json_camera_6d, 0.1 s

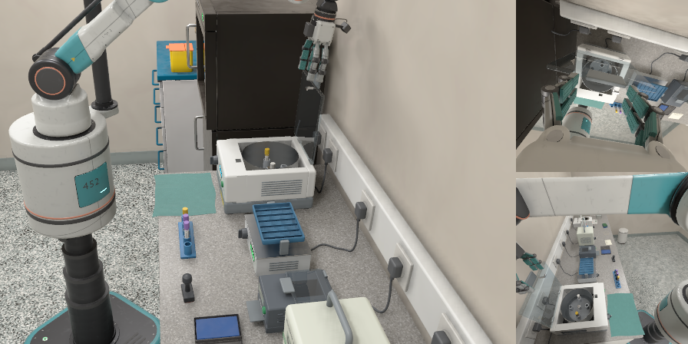R 162 -308 1572, -19 86 47, 18 51 -84, 90. Camera 1863, 4 -86 -51
{"arm": {"position": [0.162, -0.308, 1.572], "rotation": [0.966, 0.078, 0.247, 0.176, 0.506, -0.845], "gripper": 0.090}}

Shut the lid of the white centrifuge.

{"arm": {"position": [0.168, -0.308, 1.572], "rotation": [0.967, 0.076, 0.242, 0.172, 0.504, -0.846], "gripper": 0.090}}
